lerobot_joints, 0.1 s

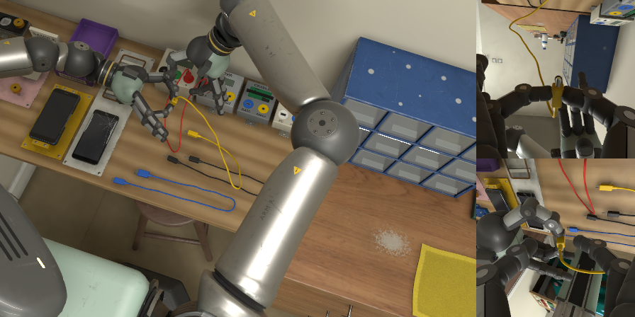R joints 105 18 -108 71 -68 45 -121, 582 -23 215, -25 42 -87, -6 -90 -42, 40, tips 0 -30 145, 23 100 131, 0 28 147, -23 102 130. L joints 71 46 -92 96 -15 34 -30, 548 -13 168, -1 -97 -26, 100 0 -1, 6, tips 0 14 128, 23 -79 145, 0 -10 130, -23 -85 142. Torso joints 742. Base. Camera 76 -232 1126, 38 4 -92, 31 -95 9
{"right_j1.pos": 105.4, "right_j2.pos": 18.1, "right_j3.pos": -108.0, "right_j4.pos": 70.7, "right_j5.pos": -67.9, "right_j6.pos": 45.0, "right_j7.pos": -120.8, "right_grip.pos": 32, "right_thumb_x.pos": 0.0, "right_thumb_y.pos": -30.2, "right_thumb_z.pos": 144.5, "right_index_x.pos": 23.0, "right_index_y.pos": 100.5, "right_index_z.pos": 131.1, "right_middle_x.pos": 0.0, "right_middle_y.pos": 27.7, "right_middle_z.pos": 146.9, "right_ring_x.pos": -23.0, "right_ring_y.pos": 102.2, "right_ring_z.pos": 129.5, "left_j1.pos": 70.6, "left_j2.pos": 45.9, "left_j3.pos": -92.4, "left_j4.pos": 95.9, "left_j5.pos": -15.2, "left_j6.pos": 33.7, "left_j7.pos": -29.9, "left_grip.pos": 5, "left_thumb_x.pos": 0.0, "left_thumb_y.pos": 14.4, "left_thumb_z.pos": 128.3, "left_index_x.pos": 23.0, "left_index_y.pos": -78.9, "left_index_z.pos": 144.9, "left_middle_x.pos": 0.0, "left_middle_y.pos": -9.7, "left_middle_z.pos": 130.0, "left_ring_x.pos": -23.0, "left_ring_y.pos": -85.1, "left_ring_z.pos": 142.3, "t1.pos": 741.9, "forward.pos": 0.0, "left.pos": 0.0, "turn_left.pos": 0.0}

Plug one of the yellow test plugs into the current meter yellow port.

{"right_j1.pos": 104.0, "right_j2.pos": 20.3, "right_j3.pos": -106.7, "right_j4.pos": 73.1, "right_j5.pos": -66.3, "right_j6.pos": 43.8, "right_j7.pos": -120.8, "right_grip.pos": 28, "right_thumb_x.pos": 0.0, "right_thumb_y.pos": -27.2, "right_thumb_z.pos": 145.5, "right_index_x.pos": 23.0, "right_index_y.pos": 102.5, "right_index_z.pos": 129.1, "right_middle_x.pos": 0.0, "right_middle_y.pos": 23.7, "right_middle_z.pos": 146.9, "right_ring_x.pos": -23.0, "right_ring_y.pos": 102.0, "right_ring_z.pos": 130.1, "left_j1.pos": 70.6, "left_j2.pos": 45.8, "left_j3.pos": -92.4, "left_j4.pos": 95.9, "left_j5.pos": -15.2, "left_j6.pos": 33.7, "left_j7.pos": -29.9, "left_grip.pos": 0, "left_thumb_x.pos": 0.0, "left_thumb_y.pos": 2.7, "left_thumb_z.pos": 121.2, "left_index_x.pos": 23.0, "left_index_y.pos": -78.8, "left_index_z.pos": 144.9, "left_middle_x.pos": 0.0, "left_middle_y.pos": 8.8, "left_middle_z.pos": 117.7, "left_ring_x.pos": -23.0, "left_ring_y.pos": -85.0, "left_ring_z.pos": 142.4, "t1.pos": 741.8, "forward.pos": 0.0, "left.pos": -0.1, "turn_left.pos": 0.0}
